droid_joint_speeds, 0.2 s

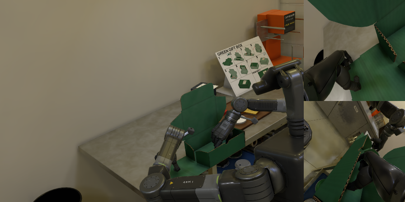R joints 82 46 -70 98 98 -63 -56, 531 -128 15, 27 3 -96, -9 100 0, 56, tips 11 -2 124, 12 96 125, 6 44 72, -10 41 64, -22 40 59. L joints 84 32 -72 93 53 -85 57, 592 129 1, -14 0 -99, -99 -2 14, 31, tips 16 -16 107, 16 -79 108, 6 -44 74, -10 -40 66, -21 -39 60. Torso joints 180. Base. Camera -532 926 914, 77 -51 -38, -60 -79 -14

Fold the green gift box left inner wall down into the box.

[0.00, 0.00, 0.00, 0.00, 0.00, 0.00, 0.00, 0.41, 0.000, 0.000, 0.000, 0.000, 0.000, 0.000, 0.000, 0.000, 0.000, 0.000, 0.000, 0.000, 0.000, 0.000, 0.000, 0.14, -0.02, 0.09, 0.01, 0.10, -0.16, -0.02, 0.69, 0.000, 0.000, 0.000, 0.000, 0.000, 0.000, 0.000, 0.000, 0.000, 0.000, 0.000, 0.000, 0.000, 0.000, 0.000, 0.000, 0.000, 0.000, 0.00]
